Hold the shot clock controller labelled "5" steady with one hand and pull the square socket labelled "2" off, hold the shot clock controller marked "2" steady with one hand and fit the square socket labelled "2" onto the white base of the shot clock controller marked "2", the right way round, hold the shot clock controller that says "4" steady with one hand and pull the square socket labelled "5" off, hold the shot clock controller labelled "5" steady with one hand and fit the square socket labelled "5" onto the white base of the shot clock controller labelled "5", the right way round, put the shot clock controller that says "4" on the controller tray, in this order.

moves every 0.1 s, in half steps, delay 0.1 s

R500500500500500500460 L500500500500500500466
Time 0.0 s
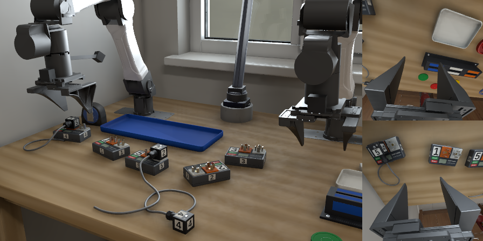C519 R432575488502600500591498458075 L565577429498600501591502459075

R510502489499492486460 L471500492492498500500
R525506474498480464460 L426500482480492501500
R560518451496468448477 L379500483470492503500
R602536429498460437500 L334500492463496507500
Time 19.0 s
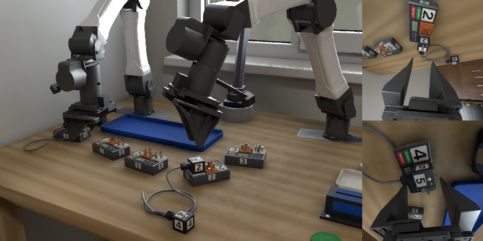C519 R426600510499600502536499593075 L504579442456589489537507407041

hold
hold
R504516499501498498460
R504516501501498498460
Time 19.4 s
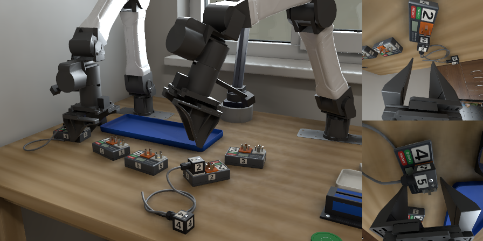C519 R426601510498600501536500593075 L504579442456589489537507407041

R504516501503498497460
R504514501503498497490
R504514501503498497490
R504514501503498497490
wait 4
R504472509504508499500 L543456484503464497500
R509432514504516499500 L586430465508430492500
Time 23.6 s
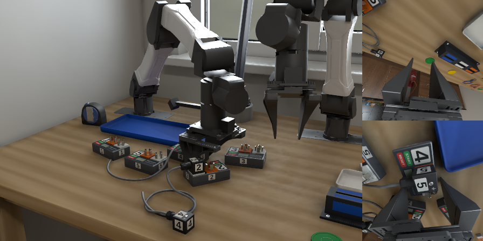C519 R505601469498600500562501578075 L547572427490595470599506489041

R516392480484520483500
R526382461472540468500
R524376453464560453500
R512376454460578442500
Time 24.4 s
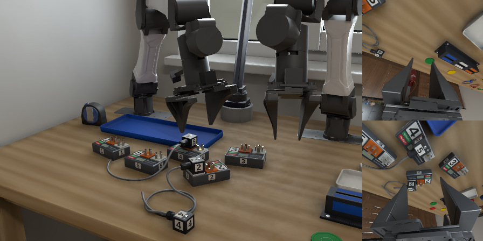C519 R505578463516597479585497553075 L547572427490595469599507489041

R491448498474582422460 L359512609465538516500
R486454503471578420475 L351514611467538518500
R485468508472574422500 L358524613471536517500
R484488518473566426500 L367538617477534514500
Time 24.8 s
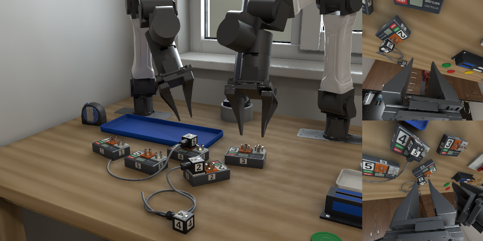C519 R498574467531586460595471512025 L530577447480590462594507466041

R484518528476556434500 L370538621480530513500
R486546538483544444500 L369526615483526514500
R491560541488532458500 L375520597487520513500
R499556533491522469500 L394514572491514512500
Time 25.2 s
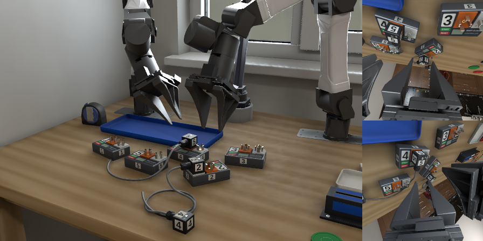C519 R493580475538575445584447486025 L512581467467586461584508446041

R506532515491512479500 L413496539
R509502496 L435486511493500514500
hold
R506474480
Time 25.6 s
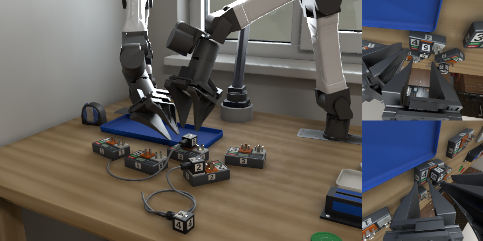C519 R492592483540574445577441477025 L501584478462584462579508439041

hold
R503492493 L487496489495498505500
R503508493494498493500 L499490478491500506500
R504516491494498493500 L504502474493500504500
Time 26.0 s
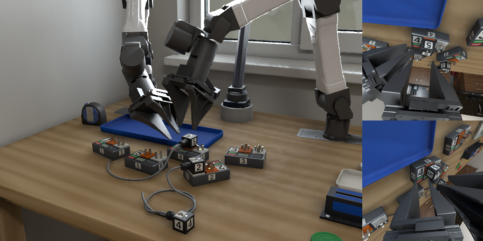C519 R492591481540571442576439479025 L500583478461583461579509439041

R506518490494498493500 L503528479493502497500
R506526492495498495500 L507548484497502495500
R506534499497498497500 L507556488497500495500
R505540503500498498500 L506560492499500494500
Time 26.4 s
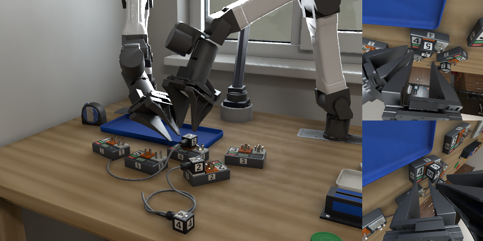C519 R492592479541568440576437481025 L500584476460583461578508438041

R505542505501498498500 L507560496
R505538505503498497500 L507552496
R503530503 L503542497500498498500
R494542526514500505500 L501532496500498498500
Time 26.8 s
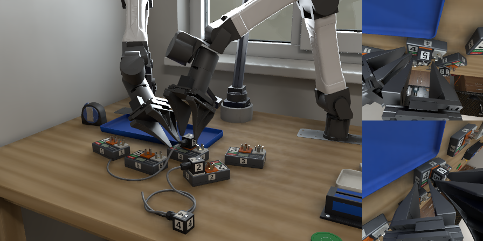C519 R493596480541569440576438481025 L501590477462584461578507438041

R476574571537502516500 L499526496
R467588594548504522500 L499524496500498498460
R465590596551504523500
L501522496
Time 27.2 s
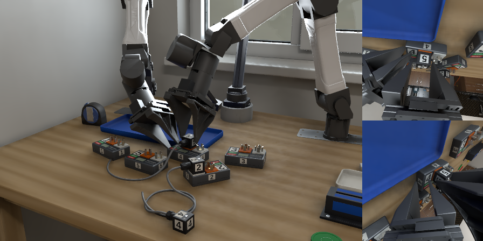C519 R492598480541570441576438480025 L501591477462584461578507438037

hold
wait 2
R456612627563504531493 L477470491495498514500
R443638661579504537500 L455418484491498531500
R434656684588506543500 L428366472483494549500
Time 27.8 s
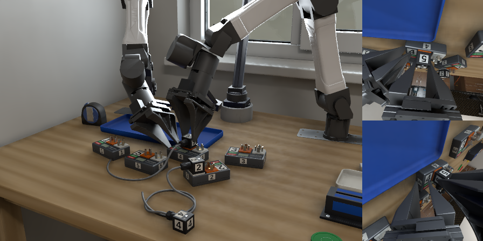C519 R493598480541570442576438479019 L501591477462584461579507439027

R429664697593506546500 L404314459475492568500
R428664700595506548500 L383260447467488588500
R428662700 L373222439464486599500
R430652693 L398260452471488579500
R434650694591504545500 L452356478488494538500
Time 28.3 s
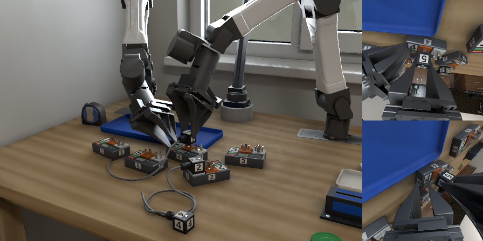C519 R492600481540572443577440478020 L498584475456579457578511439027

R434650692588504543500 L538502514509502475500
R436644683586504542500 L596618535522506429500
R449620643567504534500 L599634538525506424500
R463594603551504525497 L575602532
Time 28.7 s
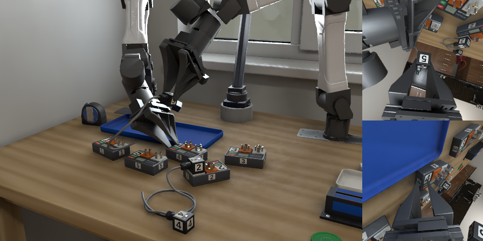C519 R492600481540572443577440478019 L491565472444568452577521439027

R467594596549504524500
R466600600551504523500
R466600600
hold
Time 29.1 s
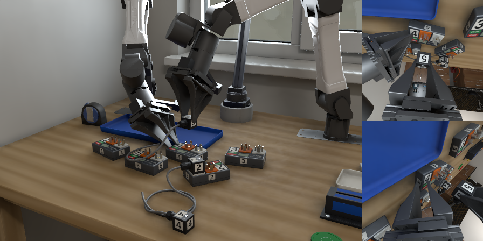C519 R492598480540571442576439479019 L501579476462583459579506439027

L497496505
hold
hold
R475528559527498512506
R484464528509494502500
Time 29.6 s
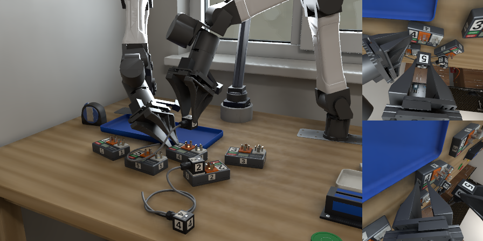C519 R492598480540570442576439479018 L501579476462583459579506439027

R490438535504482501500
R487430542505472503500
R469430526507462503500
R447444510513452503500
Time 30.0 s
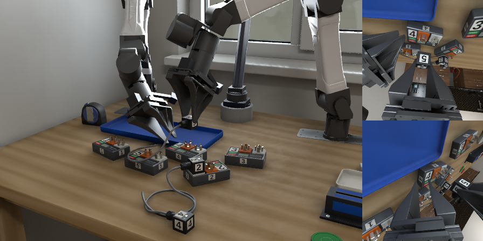C519 R490593484541573446578441480024 L501579476462583459579506439027

R432456489519442504500
R436466472521430501500
R451480468520420497500
R466486471517416492500 L491496498504500499500
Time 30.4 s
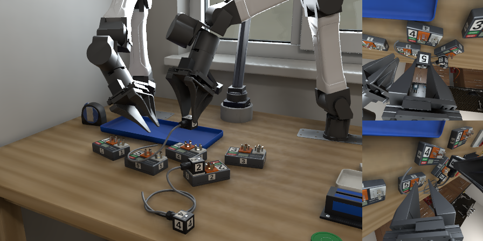C519 R480585477546576454583444492024 L501579476462583459579506439027

R477496471513416485500 L473500471505500497500
R484508469510420481500 L449506442507498494500
R488524468505428478500 L424524419506496492500
R493536471501436477500 L418546412504494493500
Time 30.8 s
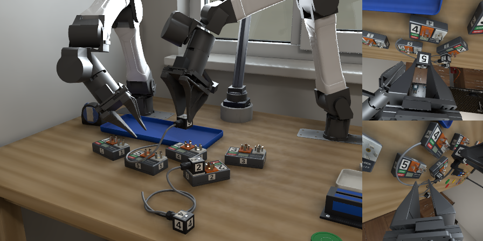C519 R474582464559577474581445520024 L499578474462583460579506439027

R498546484501450479500 L429556432
R501548496504464481500 L447556457
R504536507505476485500 L464538478
hold
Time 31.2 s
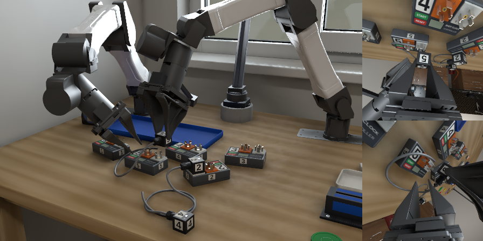C519 R472589457569572491569440541024 L486585461465584459582506443027

hold
L499504494503502497500
hold
L501506494503500497500
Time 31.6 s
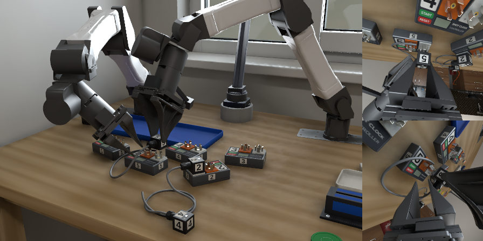C519 R473590459570571494566438543024 L484585461465584459581506442027

R500506500 L494494491504496507500
R500510498 L488484491504494516500
R494530493499500494500 L488494491504492516500
R491554490496500493500 L490506492503494514500
R489568490 L493522496504496507500
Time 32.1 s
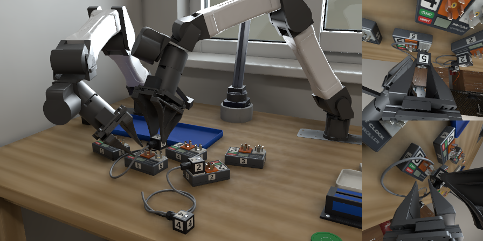C519 R473590459571571494565438543024 L483586460464584459582507443027

R493576496501500494500 L495530497503498503500
R496574501503500495500 L493530496502498501500
R500562502503500495500 L493534496
R500548500 L497538497502498500500
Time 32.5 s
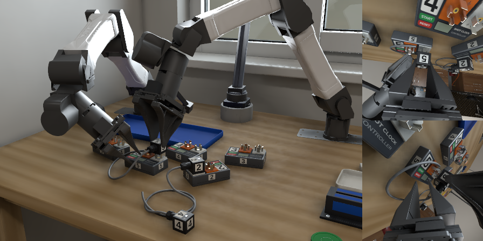C519 R472596458571570494565437543024 L483588460464584459582508443027

R496544499502500501500 L501544496501498498500
R477562499502496516500
R461580501503492530500
R457584502501492533500 L503542497
R457582502501492533500
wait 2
R460584503503492530493 L524550496502498483500
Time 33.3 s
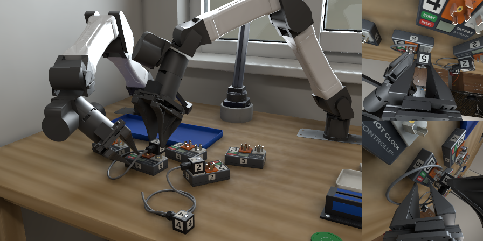C519 R472598459572570495565437543025 L483588460463583459582509443027

R460586505502490528500 L544556496502496473500
R460590505503490530497 L554558494501496469500
L560560492500496465500
L567562488500494463500
L573562485499494461500
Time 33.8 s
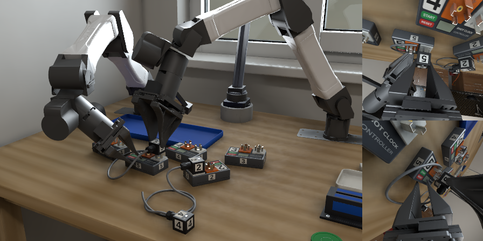C519 R472598459572569494564437543018 L483588460463583459582508443027

L573562485499494461500
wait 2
L535558502505500476500
L508558515511502487500
L500558518512504491500
L499556521513504493500
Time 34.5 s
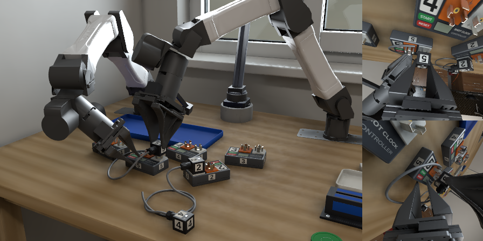C519 R472598459572569494564437543018 L483589461464584459582507443027

L497556521
L495556522511504493500
hold
L496556517511504493500
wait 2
L514574515511506487500
L534594515511508479500
L562626527517510465500
L590658543525510449500
L625672561534510433500
L657696574542510418500
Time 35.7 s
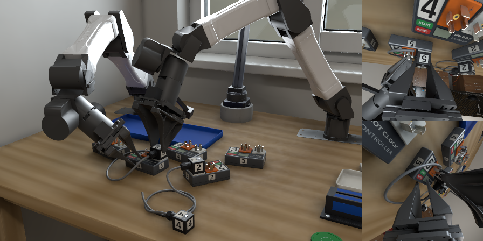C519 R472598459572569494564437543018 L484592461464584459581506442027

L662700577544510416500
hold
R500500500500500500500 L498498500500500500500
hold
hold
L504506501
hold
hold
L502506501501500498500
L500502500500500500500
hold
hold
L500502500
R498504500
R500502500500500500500
R500500500
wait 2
R484536502501496512500
R470566505501492522500
R466572506502492524500
hold
R469570507
hold
R469570507504492524500 L502508501501500498500
R464580506502490526500 L518536508504502489500
R461590507503490530500 L537570518507504478500
R459592508 L572608535517504459500
L611648552527506440500
L656680570537506421500
L693706586546506405500
L699708585551504400500
L696702582554502399500
hold
L692694583
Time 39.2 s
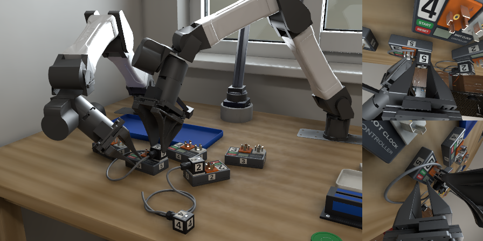C519 R472598458572569494564436543017 L485594461467586461581504442027

L691694589545506409500
L692698593537508413500
L693700595
hold
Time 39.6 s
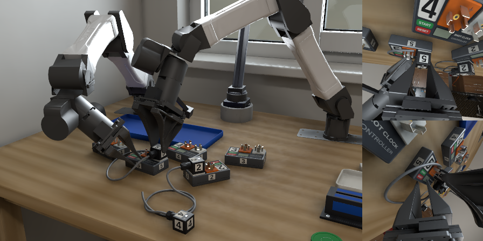C519 R472598458572569494564436543017 L485594461466586461581505442028

L693702586542506408500
R459594508 L679688579545506409500
R451606509504488536500 L621642554532504433500
R445618509503486540500 L557582526516502463500
R443620509 L511502504503502493500
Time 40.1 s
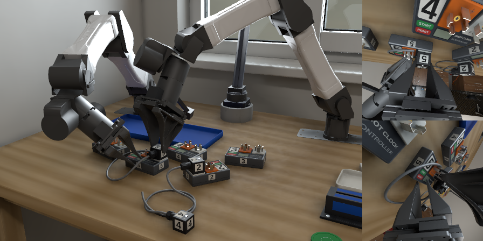C519 R472598458572569494564436543017 L485594461465585460581505442027

L478436487492500516500
R443620509 L467410481487500526500
L462402480486500528500
L461402480486500528500
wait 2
R445620511503486540507 L462406480486500528514
hold
R447616512 L463406482
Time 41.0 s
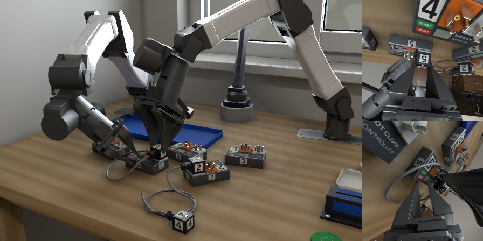C519 R472598458571570494565437543025 L483591460463583458581508443032

hold
L478436487490500517500
L505456497496500501500
R450604514506486534500 L528466506502502489500
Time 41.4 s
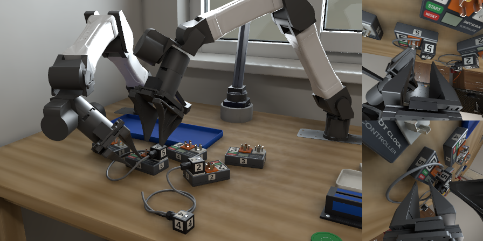C519 R472598458571570494565438543026 L481586459458580456581511442041

R467546516510492518500 L533454509503508485500
R484486518513496501500 L538444514502518483534
R478466513511498504500 L567452523504538474500
R467454508510502508540 L600466532506560466500
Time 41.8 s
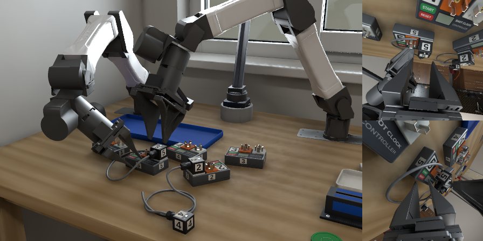C519 R471598458571570494565437543025 L483584460462582458581507441043

R435436519509514521540 L622474537507578459500
R398428538514528534540 L629482535506592457500
R363424555513542546518 L620494529508600457500
R341408560506550554500 L601500526510606463500
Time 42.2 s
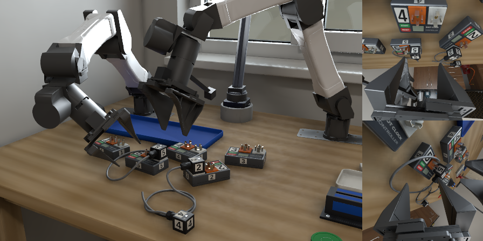C519 R466592458568573494569439540073 L495581464465588469563498422075

R345402565502550553500 L586506523511610469500
R361414563501546549500 L575506523513612474500
R392440558503538538500 L563506524516614480500
R422462551506530527500 L551508523517614486500
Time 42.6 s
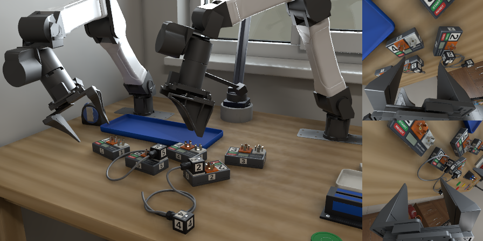C519 R444579466548586481587456521075 L506583466470595487522493403075

R451478536505520519500 L534518521521612491500
L519528518522608497500
R484486510 L501534514523596501500
L482540512519584504500
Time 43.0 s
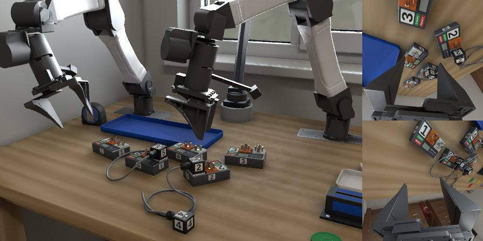C519 R435576473538590480592463510075 L511584468474596506474499404075

L467544516517566502500
L457538520513550503500
L463526519511534504500
hold
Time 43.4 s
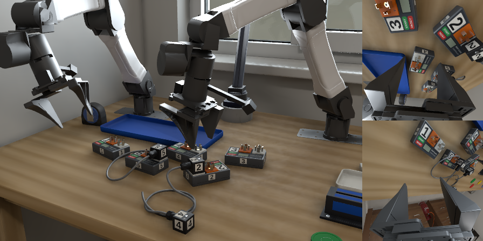C519 R435577473538591480593464509075 L508590469478595521444505417075

L487510515506514501500
hold
L493508512
L490524511502508500500
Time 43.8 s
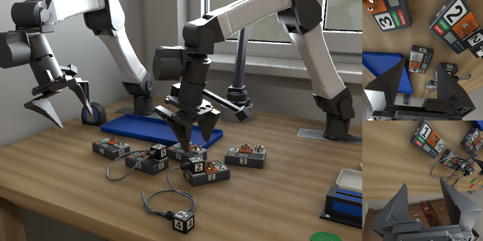C519 R435577473538591480593464509075 L506591469478595524439505421075

L487542507498510499500
L490558509
L494570510499508496500
L502572510
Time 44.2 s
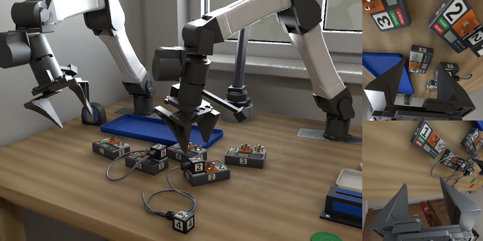C519 R435577473538591480593464509075 L505592470477595523437504422075

L504562507501502494500
L501548504
L499538502500500498500
hold
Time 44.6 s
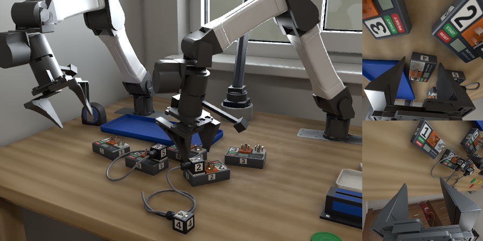C519 R435577473538591480593464509075 L506598471480595524437506423075

hold
hold
L501526504501500496460
L503526503501500496460
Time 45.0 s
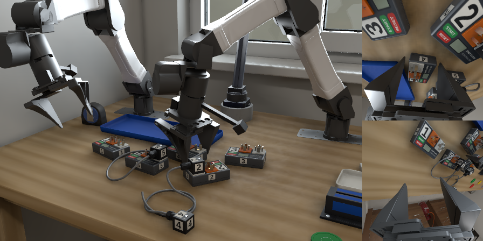C519 R435577473538591480593464509075 L505599470479595524437505423075

L503526505501500496460
L503526505501500496490
L503526505501500496490
L503526505501500496490
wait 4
L507472503501494496500
L506424509500486498500
L498400537497476497500
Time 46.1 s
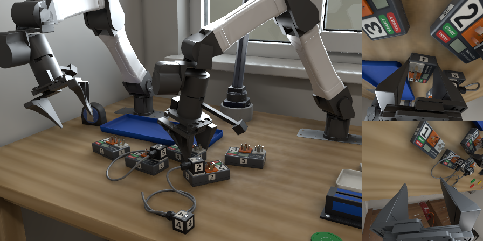C519 R435577473537591480593464509075 L505599470479595524437505422055

L482388574496470499500
L466398617494468501500
L456420654496468501500
L445460667500468500500
